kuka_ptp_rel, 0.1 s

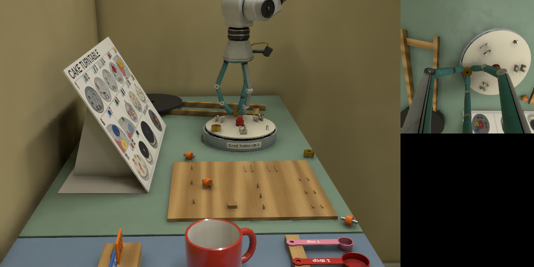R joints 68 102 -89 119 83 -69 -18, 329 -578 54, 0 0 -100, 80 60 0, 20, tips 0 -16 199, 14 9 199, -14 9 199. Torso joints 409. Base. Camera 910 558 459, -36 -87 -35, -92 38 -1

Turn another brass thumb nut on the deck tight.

PTP_REL {A1 -0.30, A2 -0.03, A3 0.30, A4 -0.02, A5 0.01, A6 -0.06, A7 12.59}
GRIP(4.8)
